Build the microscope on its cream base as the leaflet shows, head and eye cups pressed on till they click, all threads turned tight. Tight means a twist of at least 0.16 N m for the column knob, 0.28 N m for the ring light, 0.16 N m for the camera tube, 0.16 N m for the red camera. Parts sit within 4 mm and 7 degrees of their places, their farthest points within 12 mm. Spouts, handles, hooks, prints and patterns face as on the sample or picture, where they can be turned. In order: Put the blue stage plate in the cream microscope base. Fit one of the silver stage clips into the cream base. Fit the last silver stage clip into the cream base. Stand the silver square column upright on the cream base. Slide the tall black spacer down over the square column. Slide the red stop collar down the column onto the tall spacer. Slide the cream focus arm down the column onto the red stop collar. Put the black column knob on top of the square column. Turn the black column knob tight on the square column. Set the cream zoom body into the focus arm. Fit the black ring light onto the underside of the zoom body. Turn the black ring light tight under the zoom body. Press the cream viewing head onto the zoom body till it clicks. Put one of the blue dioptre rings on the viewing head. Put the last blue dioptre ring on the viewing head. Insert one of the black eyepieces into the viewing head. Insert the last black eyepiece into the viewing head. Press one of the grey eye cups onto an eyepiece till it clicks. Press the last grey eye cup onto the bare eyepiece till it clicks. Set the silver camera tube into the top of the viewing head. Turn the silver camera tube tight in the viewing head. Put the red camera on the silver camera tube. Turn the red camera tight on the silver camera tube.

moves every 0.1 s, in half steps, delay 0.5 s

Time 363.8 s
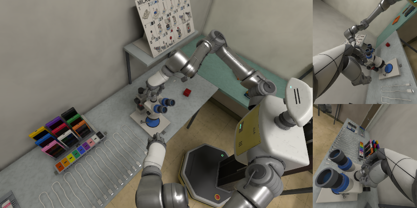C556 R505676376496600502410497456026t515529634i525572635m507571635r489545561e591640451 L504670303479584551464541417048t513481634i525417635m507417635r489456571e546698215

R502500499500608503500t501520494e472416380
R503498500502600503500t501521494e487408373
R501498502502586503500t501520494e494424378
R501498502500560503500t500510497i500495499m500495498e499450407
R502496503500528503500t500499500i500499500m500499500e502472448
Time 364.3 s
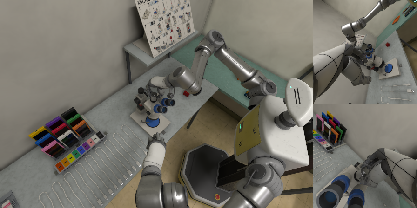C556 R506676376496600503420495560026t515529634i525571635m507570635r489547560e581632436 L504670303479584551464541416048t513481634i525417635m507417635r489456571e546698215

R502496503500492500500i500501500m500501500e512478483
R504498502502458499500e519482518
R504498502503430498500t500501500i500502500m500501500
R504498502503410498500t500500499m500501500
R504498502502400499500t499496500i500505500m500505500
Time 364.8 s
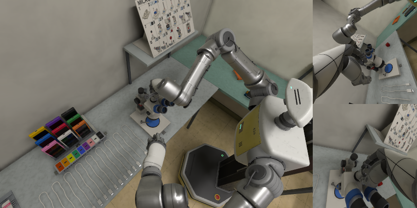C556 R505676376497600505481495598027t515528634i526571635m507571635r489547560e579612408 L504670303479584551464541416048t513481634i525417635m507417635r489456571e545698215

R504498502502396499500t499495500m500508499r500498505
R504498502500394497500i500504500m500506499
R504498502500394497500t500499500m500503500r500499506
R502498503500394497500i500501500r500499506e533542578
R502498503500394497500r500499505
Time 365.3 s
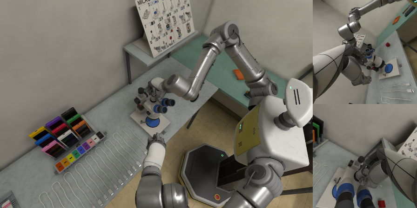C556 R505676376496600505432493573031t515526634i526574635m507573636r489547560e585608417 L504670303479584551464541417048t513481634i525417635m507417635r489456571e545698215

R501496502499396498500r500498504
R500496503499402498500r500499502e488564530
R500496503499404498500e464590518
R501498502500400497500
R501498502502396496500
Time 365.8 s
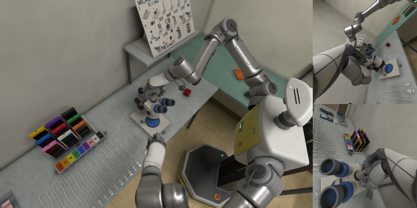C556 R506676376496600504401497484041t514522634i526579635m507580635r489545568e595617442 L504670303479584551464541416048t513481634i525417635m507417635r489456571e546698215

R503498500502394496500
R504498499501400494500t500502500i500498500m500497500
R504498499501412494500t501505500i500495500m500494500
R506498498500434497500t501508500i500492500m500491500e449512428
R507498499500466497500t502510500i500490500m500490500
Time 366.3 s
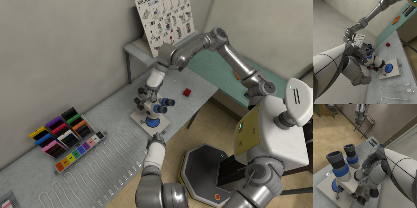C556 R505676376496600501446499416041t514522634i526579635m507580635r489543571e591634448 L504670303479584551464541416048t513481634i525417635m507417635r489456571e546698215

Rt500503500i500499500m500499500
Rt501510498i499497499m500497498r500500498
Rt501519494i499494497m500494496r500500497
R503498500500510500500t501519494i499492497m500492496r500500497
R503498500500538503500t502520494i499489497m500489496r500500497
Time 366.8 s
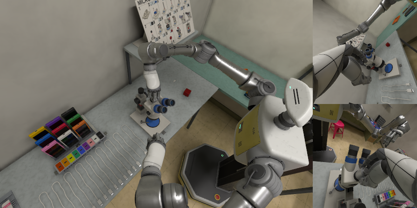C556 R505676376497600500528500404030t515527634i526573635m507572635r489543571e575644432 L504670303479584551464541416048t513481634i525417635m507417635r489456571e546698215

R506496501500566503500t501520495r500500497e541490559
R507496502497588502500t501520495m499490497r500500497
R504498502495600504500t501520494r500501497e566460565
R504498502496604505500t502521494r500501497
R504498502496604505500t502521494r500501497
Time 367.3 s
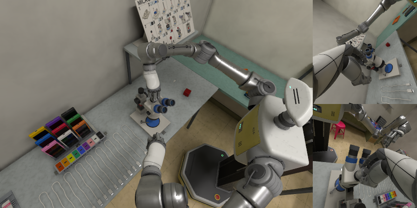C556 R505676376498600500523501403027t515529634i526572635m507572634r489543568e574644431 L504670303479584551464541416048t513481634i525417635m507417635r489456571e546698215

R504498499495602506500t501520494r500501497
R504498499496600505500t501520494
R504498499495602504500t501521494r500501499
R503498500496604505500t501520494r500502499e484460457
R502498499499606506500t501520494
